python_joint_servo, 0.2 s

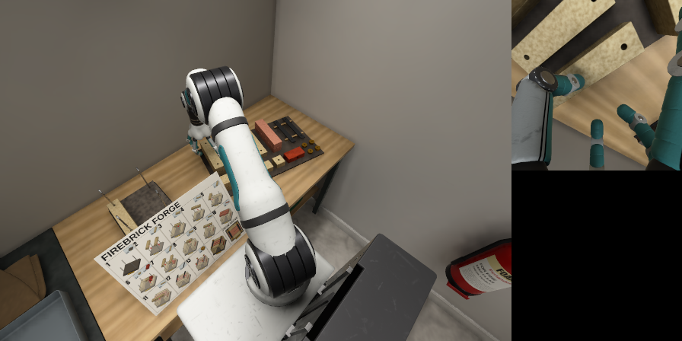R joints 19 52 77 1 51 -95, 666 -207 136, 0 1 -100, 25 97 1, 58, tips 0 -37 147, 112 -37 129, 21 29 147, -21 30 147, -112 -37 129. Torso joints 781. Base. Camera -4 133 900, 43 -43 -80, -70 -71 0
arm.servo_j([0.332, 0.909, 1.347, 0.009, 0.890, -1.655])
arm.gripper.move(0.058)
arm.move_thumb(0.000, -0.037, 0.147)
arm.move_index(0.112, -0.037, 0.129)
arm.move_middle(0.021, 0.029, 0.147)
arm.move_ring(-0.021, 0.030, 0.147)
arm.move_little(-0.112, -0.037, 0.129)
torso.move(0.781)
base.move(0.000, 0.000, 0.000)

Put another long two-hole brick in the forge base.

arm.servo_j([0.363, 0.966, 1.306, 0.004, 0.868, -1.671])
arm.move_middle(0.021, 0.030, 0.147)
arm.move_ring(-0.021, 0.029, 0.147)
arm.move_little(-0.112, -0.037, 0.130)
